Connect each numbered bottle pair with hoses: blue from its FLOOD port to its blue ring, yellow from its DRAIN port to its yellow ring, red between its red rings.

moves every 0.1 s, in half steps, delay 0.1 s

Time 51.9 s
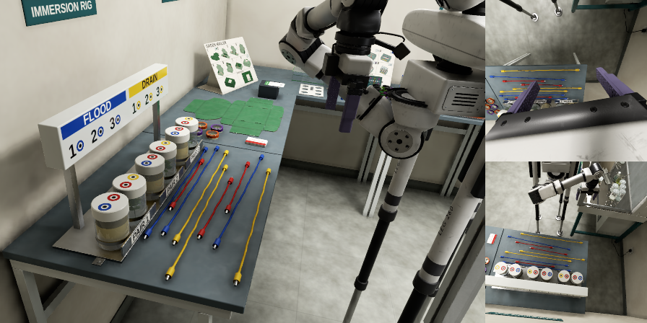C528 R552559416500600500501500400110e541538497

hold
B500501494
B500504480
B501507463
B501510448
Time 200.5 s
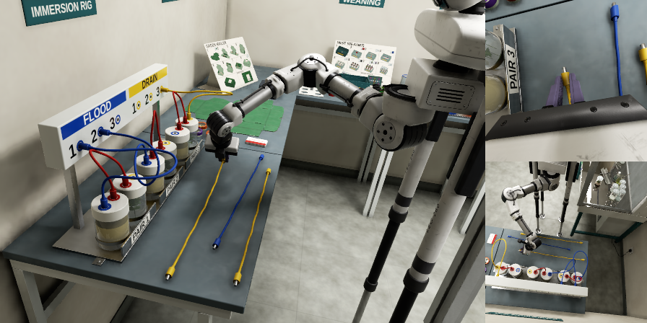C528 R494649537507583555599499489013e563564545

R454370501486442498500e552462518
R450366502490438499500e548478519
R448366502492436501500e541494519
R446366500494436503500e529490511
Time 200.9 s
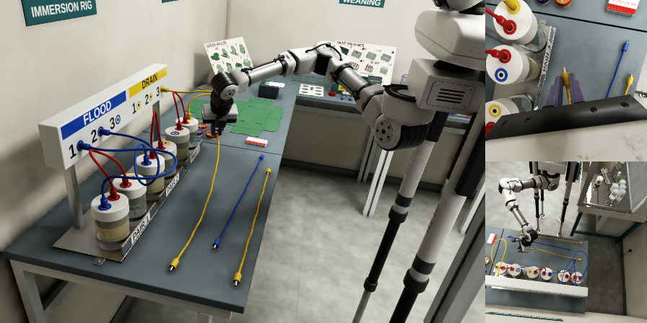C528 R485623536488588545596498529013e573555548

R438376501496436504500e514486502
R424388501501436508500e495486493
R405414501503436510500e474500487
R392444503507436509500e458516483
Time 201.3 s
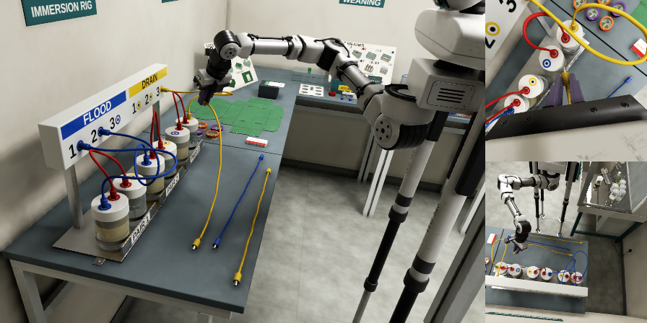C528 R472596537467589532573502569013e576553548

R386482505509440511500e450534484
R390516507510446513500e448548486
R408542509507456511500e456552489
R428550508507468509500
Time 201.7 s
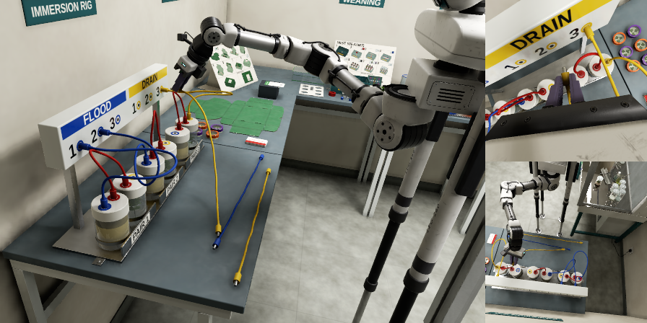C528 R449590537450585518537502593013e565558544

R455542507505482505500
R476530505
R490514501
hold
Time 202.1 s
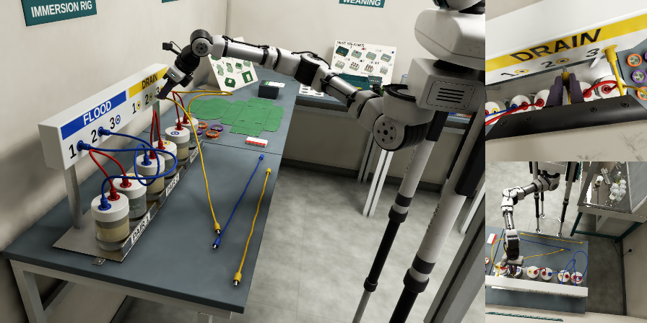C528 R438598539444582512522500598013e559566543

hold
hold
hold
hold
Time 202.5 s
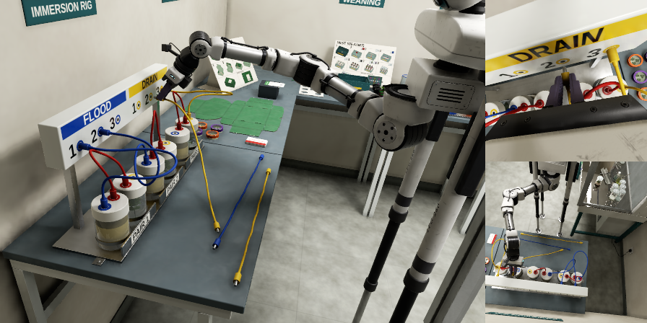C528 R437599539444582512522500598013e559566542

hold
hold
R496500502500496500500
R492498503500492500500
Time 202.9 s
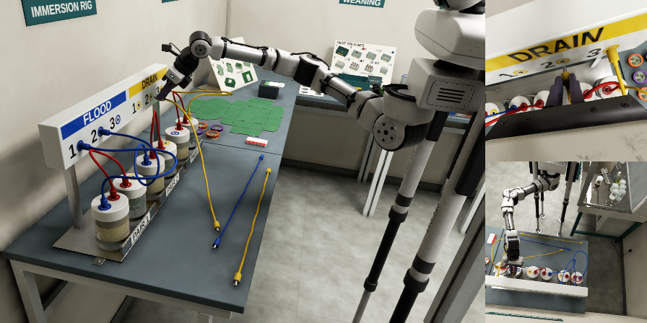C528 R438599539444582512522500598013e559566542

R488500503
R486500502
R484500504
R482500504
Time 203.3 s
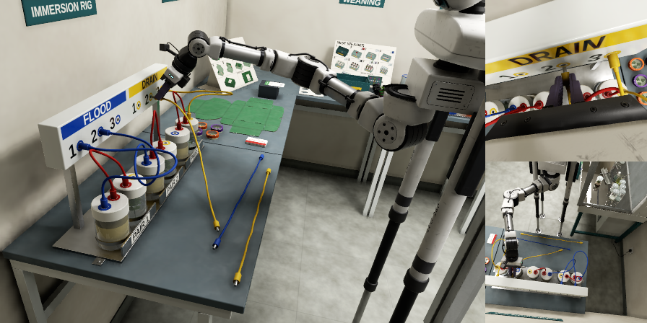C528 R435599539444582510519500598013e557567541

R480500504500500504500
R474502505503500506500
R470502505503500510500
R468502504501500512500
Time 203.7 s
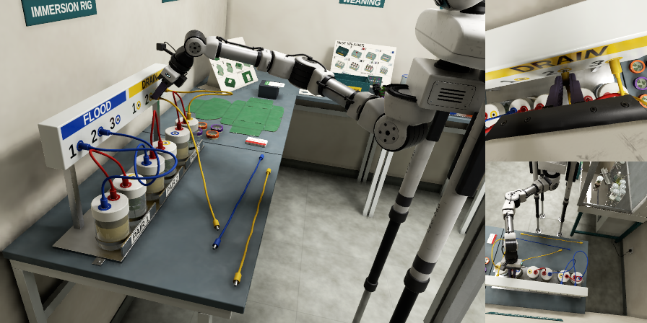C528 R433599540444582510518500598013e554568539

R464502504502500514500
R462502504
hold
R470504503
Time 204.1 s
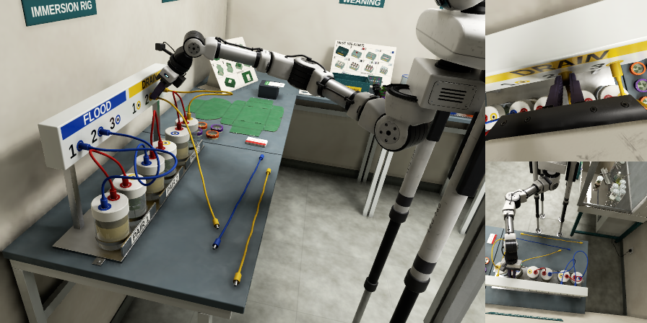C528 R432598540442581510519501598014e553568538

R478504503503500508500
R488502501500500504500
R496502500500500502500e506492503
R504502500500500498500
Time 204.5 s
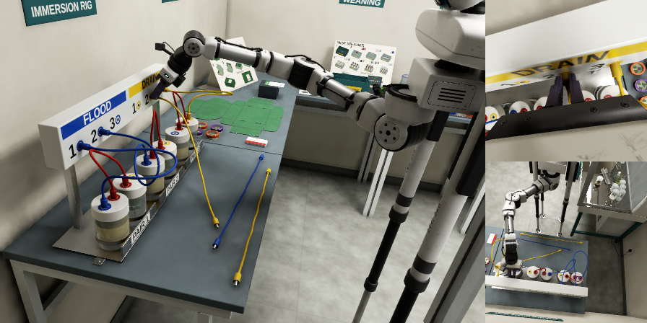C528 R432598540443581511519500598013e554568539

R504502500
hold
R504502500
hold
R504502500500500498514
hold
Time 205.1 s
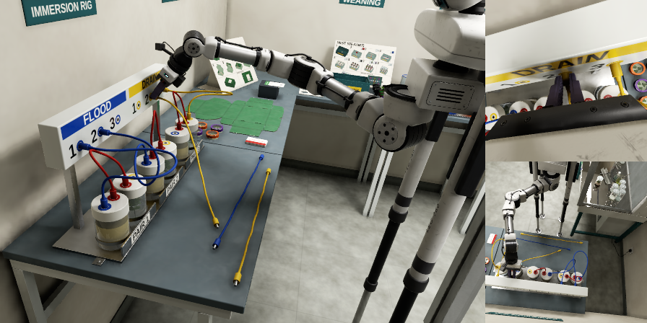C528 R432598540443581511519500598013e554567539

R502502500
hold
R500498500
R506492499
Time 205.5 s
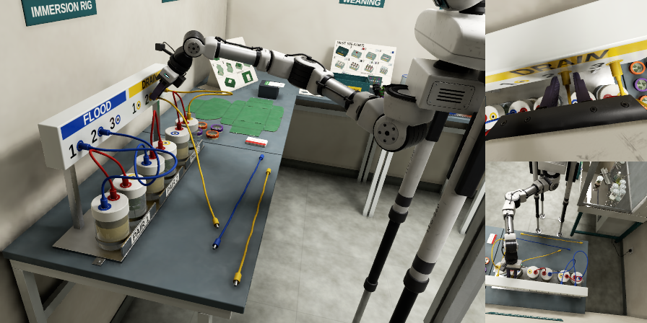C528 R432599540443582511519500598027e554567539

R514482498
R530470495494508499500
R545464491486518498500
R565458486473532497500
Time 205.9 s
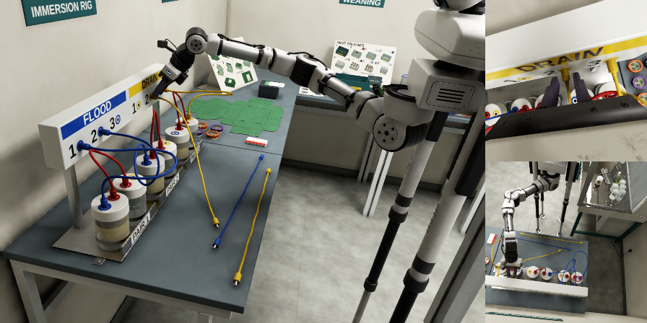C528 R435595540444582511521502598027e557565540

R580454481463544496500e554470530
R594460475453560495500e566468533
R603470466445572492500e570474532
R606480460441578491500e568482530
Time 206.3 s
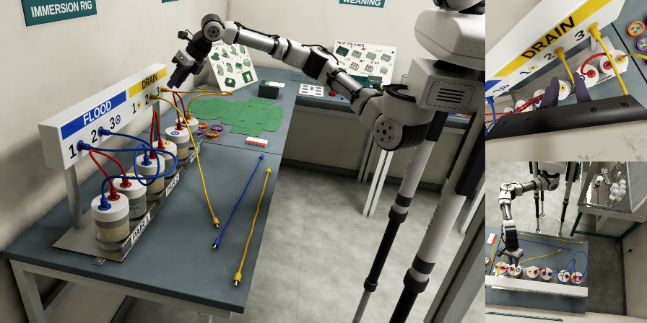C528 R451587536448585507550523583027e568560546

R605490454442582489500e567484526
R604498446444584484500e563484521
R604504440446584482500e560484517
R603508438448586482500e560482513
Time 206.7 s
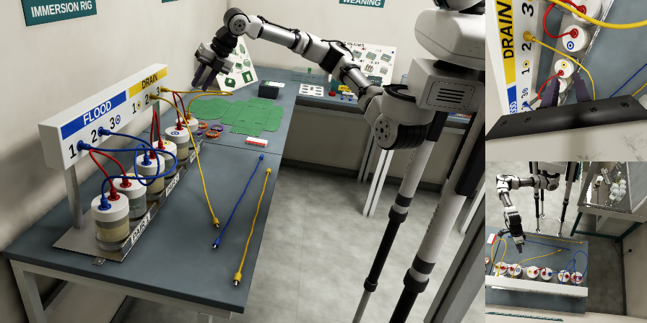C528 R473584526456590499586542528027e582556552

R604510438452586481500e564480511
R603510436453586479500e561478507
R599512436455588475500e545498509
R587520436457590473500e533506508
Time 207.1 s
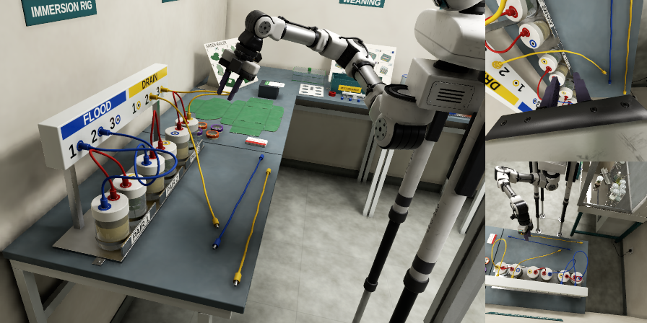C528 R495586513465593492586529458027e596552554

R569534434461590472500e522496501
R546550432465590472500e496508502
R526564431466590470500
R504578429468590467500
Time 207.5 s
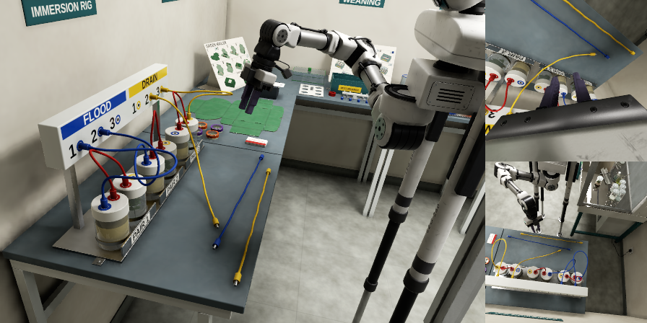C528 R510592500475596486543498410027e600552555

R490588429470592467500e439518493
R486590427474592467500e428526490
R484592429478590464500e425516482
R484590429479590462500e427502474
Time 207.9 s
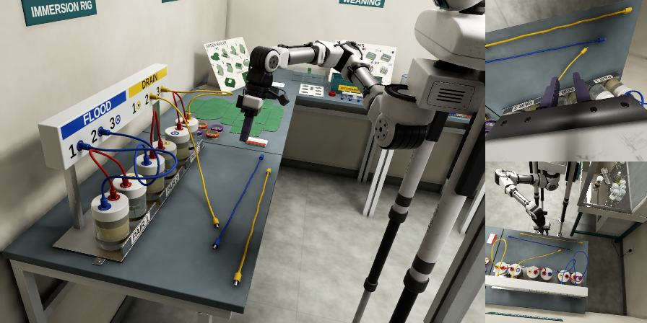C528 R509610485486597479476476406027e588556554

R484590429483590462500e424504471
R484592431485588461500e421510465
R479592438487584461500
R470590451490570467500
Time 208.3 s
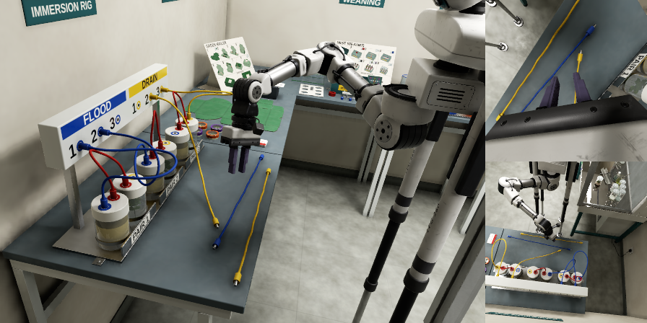C528 R506629470497596473419482444027e572557548

R464584464495554474500
R459570479496536482500e448534472
R461554492499522490500e463532480
R466534502e476524487
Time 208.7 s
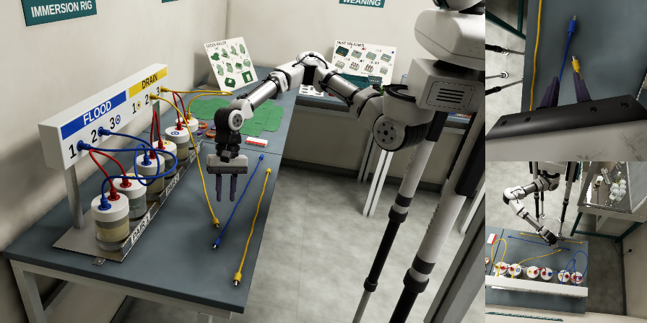C528 R499647462505595468402499483027e558565541

R476520505e487516493
R486508504e496508498
Re500500500
hold
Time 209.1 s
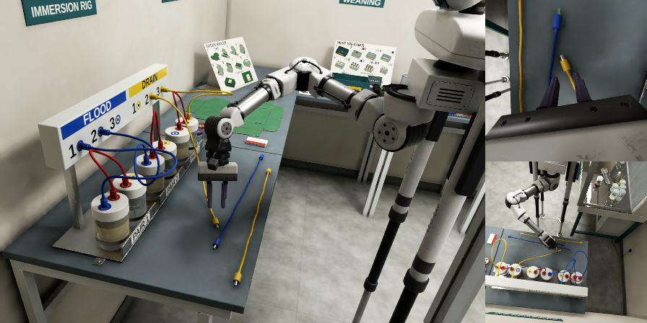C528 R493652462505595468401500487027e554569539

hold
hold
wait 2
R499506494490494497495
R501514488479488494500
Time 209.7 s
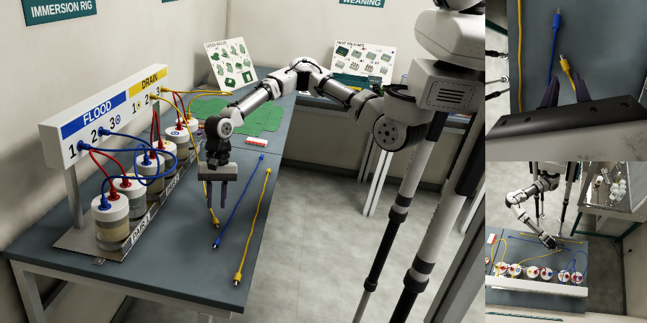C528 R493652462504595468401500486027e554568539

R500524482471482493500
R501528478469478494500
R503528477477484497500
R504524481490492497500
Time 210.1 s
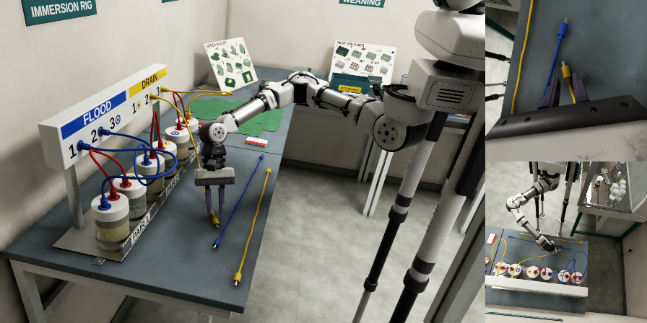C528 R493656459513587452403501474022e554582541

R503518488
R501512494
R502506498
hold
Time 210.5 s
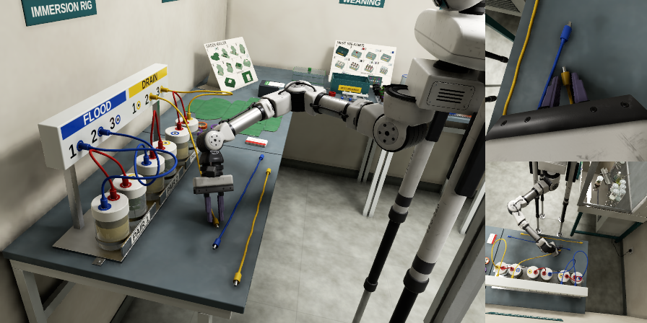C528 R494660456516584449404501471022e553588540

hold
hold
R500500500498500500477
hold
hold
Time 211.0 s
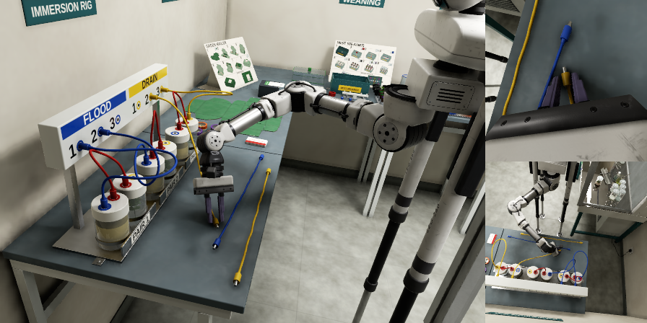C528 R494660456516584448404500471022e554588540

hold
hold
hold
R500494500500500502500
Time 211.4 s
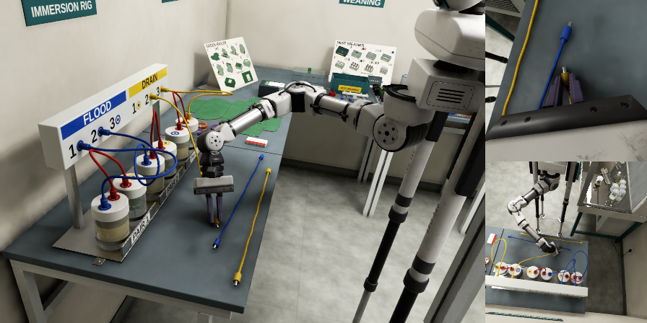C528 R494660456516584448404500471014e554588540

R500482502e502480502
R501462512503496510500
R505440526508490521500
R511418543512484537500
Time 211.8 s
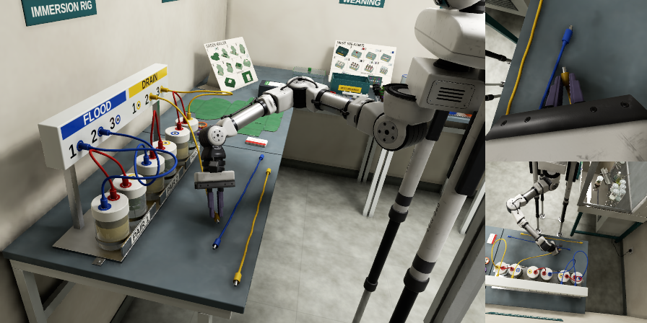C528 R494655458512586450405496469013e555584541

R515396561518478552500e580408545
R513390573525474560500
R507392578531470563500
R485408582537470562500e587420518
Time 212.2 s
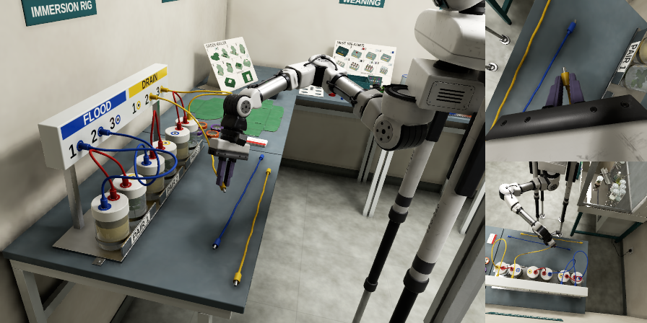C528 R497634471486592463419468451013e570567550

R458430585543470559500e563442509
R426450589549470557500e531490508
R398468592552472552500
R380480594556476550500
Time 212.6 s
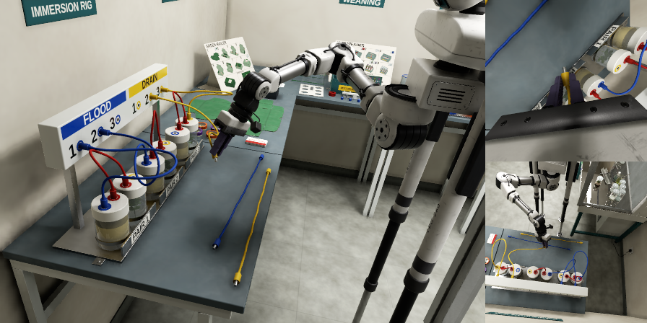C528 R486620489453587485450460424013e584556553

R376484593560478547500e470494487
R381486586559480543500e462500484
R390494579555484536500e458512485
R407506563543490525500e456524487
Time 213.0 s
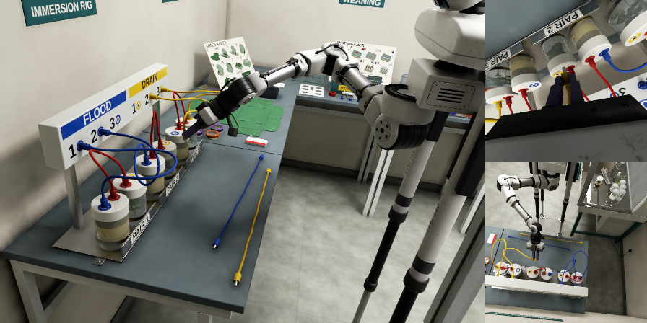C528 R461617508428568508474484405013e579557551

R425514545530494517500e458530489
R447518526517498510500e467528492
R469520514
R485514506
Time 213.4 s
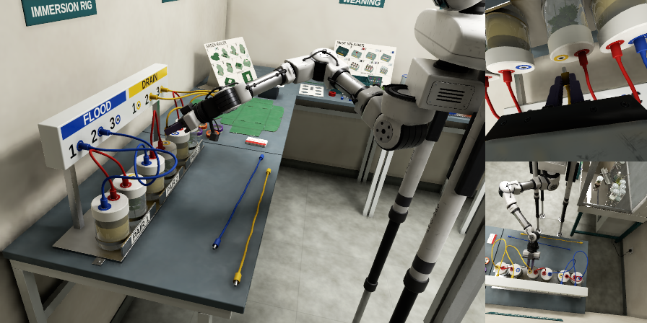C528 R447619516420557517479500402013e571562549

hold
hold
R500502500
hold
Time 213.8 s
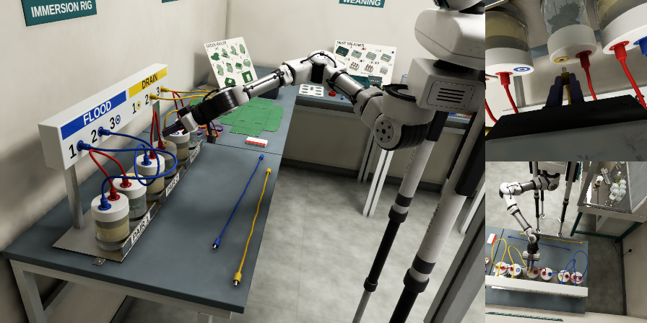C528 R446620516420558517479500402013e569564548

hold
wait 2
R502506500
R504512502500500498500
R504516502
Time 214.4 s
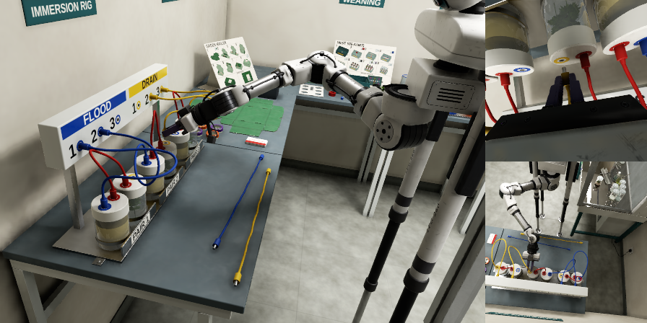C528 R446621516420558517479500402013e569564548

R500516500
R500516500
R500518500
R500526500498498498500
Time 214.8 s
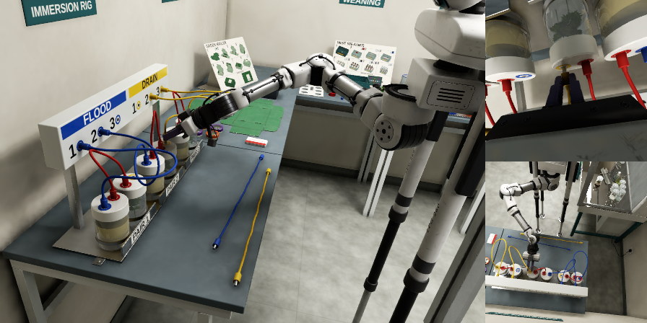C528 R446624517421558518478500402013e569566549

R500536500497498494500e494504497
R498544500497500488500e485504492
R498554500496502486500e483510492
R498560500496500484500e483512492
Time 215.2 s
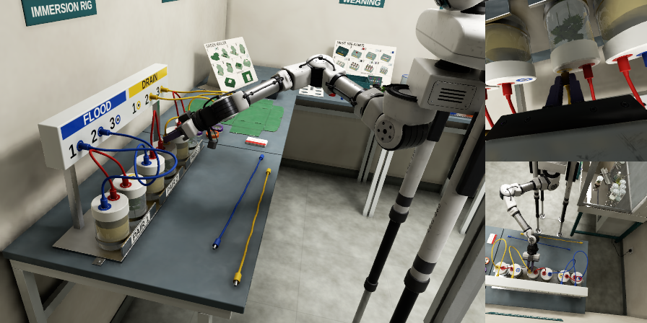C528 R446626517420558517479500402013e568567549

R498558500e485506492
R498558500496500486500e485506492
R498556500e487508493
R500542500497500488500
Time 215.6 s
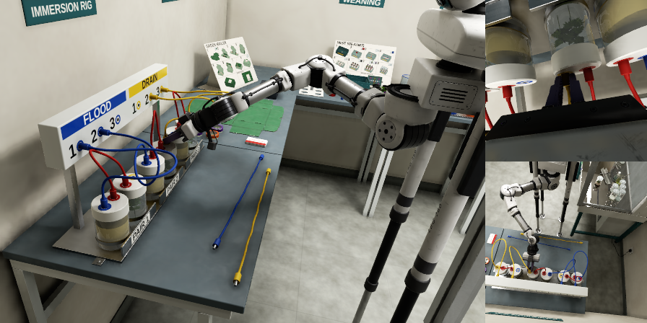C528 R446627517421559517479500402014e568568548

R500524500497500494500
R500508500500500498500
R500496500500500500500
R500492498
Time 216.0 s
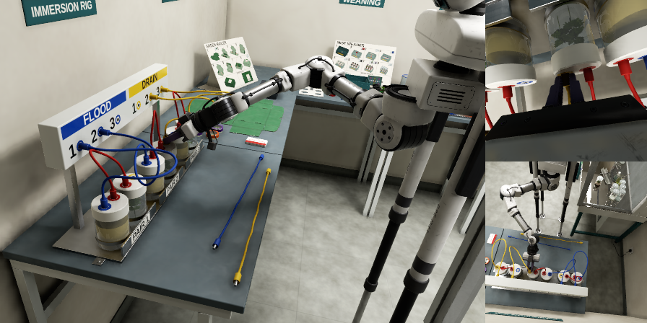C528 R446627517421559517479500402013e568568549

R502492498500500502500
hold
hold
R502494500500500502510
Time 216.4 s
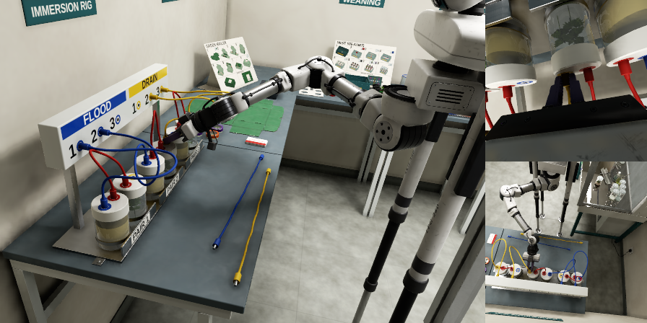C528 R446627517421559517479500402013e569568549

R502496500500500502509
hold
hold
R510498499e506488501
R520492496e513486505
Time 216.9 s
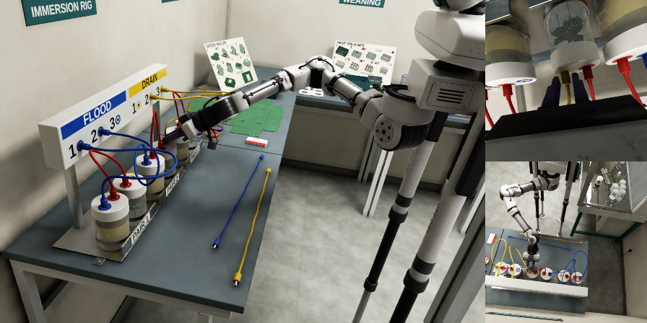C528 R446626517420558517479500402022e569568549

R541482491e527482511
R565478484e544478517
R590476481e563476523
R610480477e575474523
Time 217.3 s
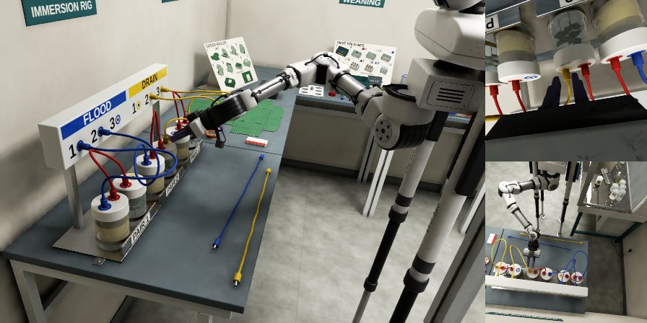C528 R454623515420558517479500402022e575564551

R624488474502500498500e581474523
R628496475504498496500e582470517
R617504488513494488500e574476512
R601514506524490479500e563478507
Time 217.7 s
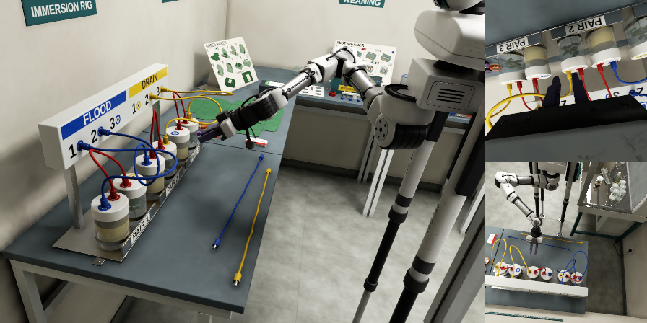C528 R479620510421559517479501402022e591559556

R579522525536484466500e540484501
R563530541547480456500e522492501
R554534550551474450500e508508503
R551536555550470446500e500512502
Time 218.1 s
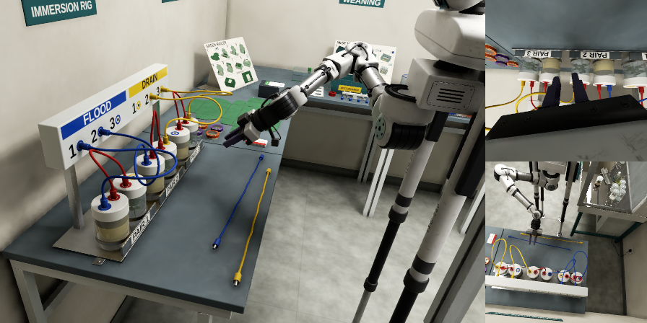C528 R497624514433569525493528404022e601555557

R549536555546468442500e494506501
R549536555543466439500e488500497
R549534555539464437500e483496496
R549532555535464436500e484508500
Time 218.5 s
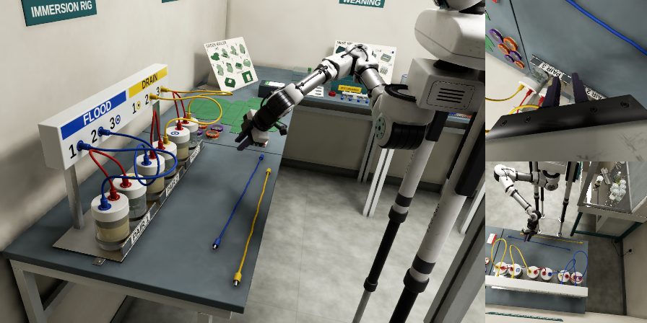C528 R508631525457582538532553421022e601557557

R549530555529462434500e479502496
R550532553522462433500e482504498
R550530553518462431500e478506499
R548532553514464432500
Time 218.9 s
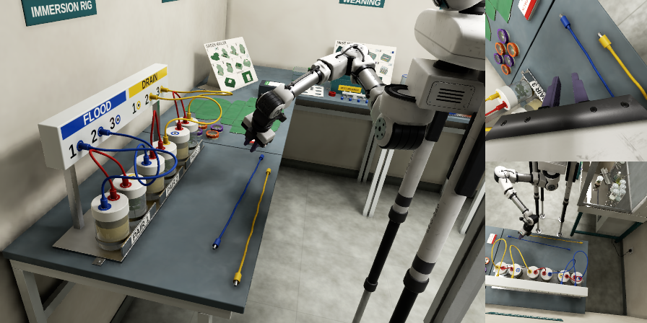C528 R518638537485587548574542447022e598557557

R542536553509468441500
R538542552507474453500
R530548547504484469500
R521546540502490482500
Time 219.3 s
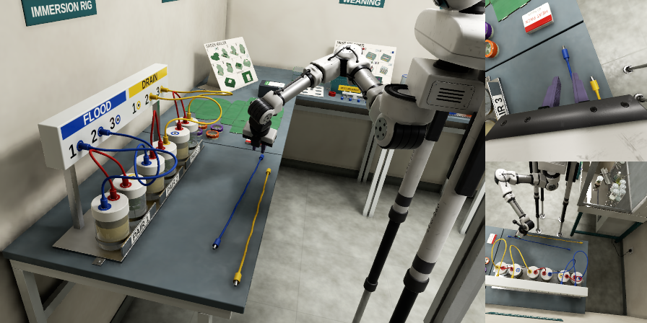C528 R528646548511584553595508469022e593558556

R511536529
R506526517
R503514508
R500504502500500500500
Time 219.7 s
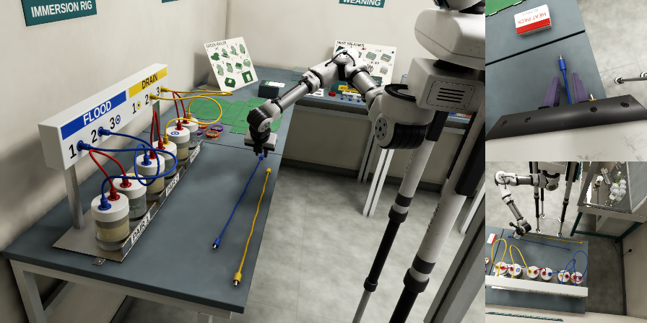C528 R531653554515582555596500473022e593562557

hold
hold
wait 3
R501504508
R500508518
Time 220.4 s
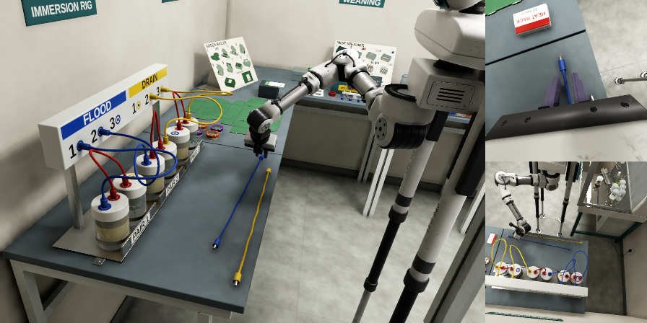C528 R531654554515582555596500473022e593563557

R501514528
R502518534
R503522530e504506502
R505522522
